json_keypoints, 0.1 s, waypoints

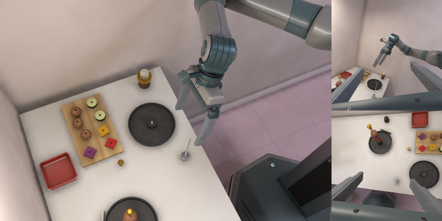R 527 -321 350, 30 18 -94, -15 -96 -23, 128. L 429 96 524, 12 -99 -7, -91 -14 38, 128. Camera 859 -3 1285, -28 -37 -89, -86 50 6
{"right": {"points": [491.0, -342.1, 462.6, 538.2, -249.9, 366.9, 515.6, -392.2, 333.2]}, "left": {"points": [413.8, 214.4, 532.7, 361.0, 85.1, 552.2, 496.3, 106.1, 496.0]}}

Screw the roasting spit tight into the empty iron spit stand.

{"right": {"points": [494.8, -328.9, 415.2, 522.2, -244.1, 306.0, 501.1, -389.5, 288.1]}, "left": {"points": [413.9, 213.7, 532.5, 361.0, 84.5, 552.0, 496.4, 105.4, 496.0]}}
